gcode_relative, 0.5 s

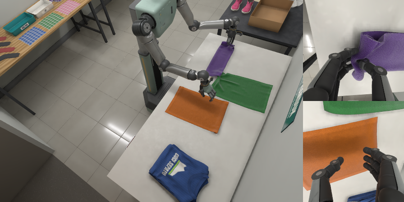R 628 -255 938, 23 1 -97, 97 -2 23, 50, tips 0 -35 145, 23 33 147, 0 33 147, -23 33 147. L 517 467 840, 1 -10 -99, 3 -99 10, 6, tips 0 15 145, 23 3 145, 0 -9 148, -23 0 145. Base. Camera 888 -1089 2266, -39 37 -84, 82 56 -14

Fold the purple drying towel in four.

T2 G91 G1 X2.3 Y-27.5 Z37.3 A-1.0 B-2.2 C0.9 S0.0
